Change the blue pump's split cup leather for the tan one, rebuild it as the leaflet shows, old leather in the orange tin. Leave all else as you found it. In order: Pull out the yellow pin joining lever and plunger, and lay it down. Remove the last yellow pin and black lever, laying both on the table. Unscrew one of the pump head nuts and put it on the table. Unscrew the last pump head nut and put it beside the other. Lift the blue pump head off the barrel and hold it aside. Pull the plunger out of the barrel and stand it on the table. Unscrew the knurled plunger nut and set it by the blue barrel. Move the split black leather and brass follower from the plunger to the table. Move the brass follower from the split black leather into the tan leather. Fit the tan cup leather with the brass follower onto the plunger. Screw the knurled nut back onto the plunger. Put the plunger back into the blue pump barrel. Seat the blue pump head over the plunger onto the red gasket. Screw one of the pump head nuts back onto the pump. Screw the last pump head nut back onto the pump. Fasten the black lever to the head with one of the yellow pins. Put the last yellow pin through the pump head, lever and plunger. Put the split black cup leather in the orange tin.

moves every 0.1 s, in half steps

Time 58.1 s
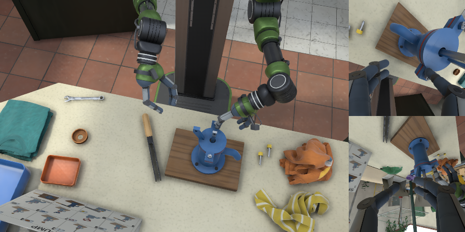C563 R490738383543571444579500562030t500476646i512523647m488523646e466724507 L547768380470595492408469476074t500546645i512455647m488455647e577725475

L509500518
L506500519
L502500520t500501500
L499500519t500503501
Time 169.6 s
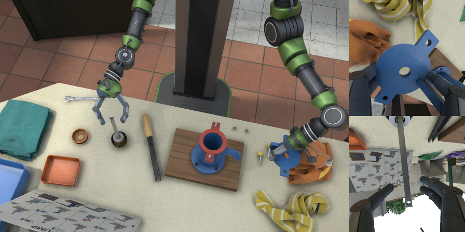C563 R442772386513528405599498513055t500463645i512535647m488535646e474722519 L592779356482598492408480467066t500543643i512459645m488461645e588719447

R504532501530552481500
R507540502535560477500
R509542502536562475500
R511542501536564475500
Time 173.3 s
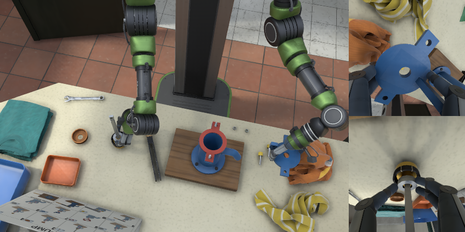C563 R444805385454588490522500403033t500474645i512525646m488524645e470711448 L592779356482598492408480467066t500543643i512459645m488461645e588719447

Rm500492498
R498498501500496500500t500515495i500487497m500492498
R499498502500476500500
R497500505500450500500
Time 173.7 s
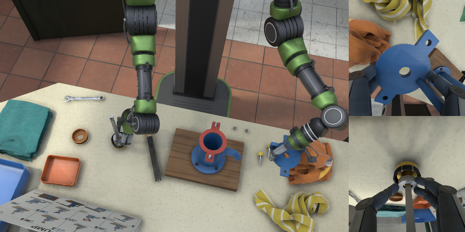C563 R444805385455588487528500404031t500475644i512525646m488521645e470711449 L593779356482598492408480467066t500543643i512459645m488461645e588719447

R496500507500414500500
R495502512500382500500 L499492502498500501500
R494502514500360500500
R492500515501350502500 L499494502
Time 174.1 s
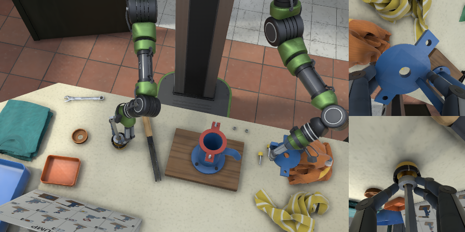C563 R443805385472589463577498437031t500475644i512525646m488521645e469721471 L592779356481598491408480467066t500543643i512459645m488461645e588719447

R491500513501352502500
R491500511499358504500
R493500510499374504500
R493500510497390505500
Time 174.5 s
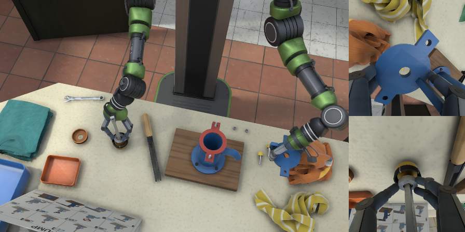C563 R443805385504589454600498505030t500476644i512525646m488521645e467725491 L592779356481598491408480467066t500543643i512459645m488461645e588719447

R495500510497408503500
R492500509497422503500
R492500507497442503500
R493500504499460502500t500511497i500489497m500494499
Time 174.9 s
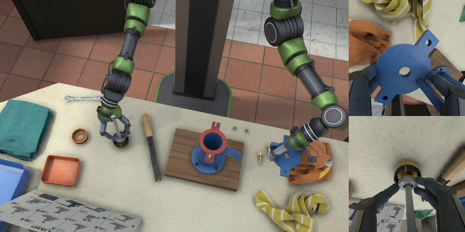C563 R443805385522588458589499545030t500476644i512525646m488522645e467725495 L593779356481598491408480467066t500543643i512459645m488461645e588719447

R493498504499480502500t500503499i500496499m500498499
R495498506501498502500t500499500i500501500m500501500
R498498507500522500500t500497500i500502500m500502500
R502500506500542500500t500496500i500502500m500503500
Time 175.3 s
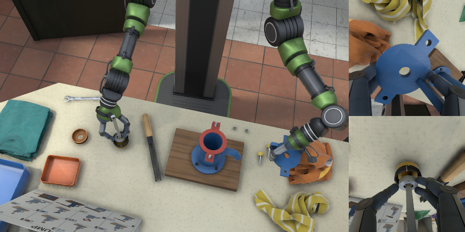C563 R443805386521588458590499544034t500474644i512527647m488523645e467725495 L592779356481598491408480467066t500543643i512459645m488461645e588719447

R504500505500560500500t500496500i500503500m500504500
R503498503500576500500
R504498501498594501500
R504496499498610501500t500499501m500503501
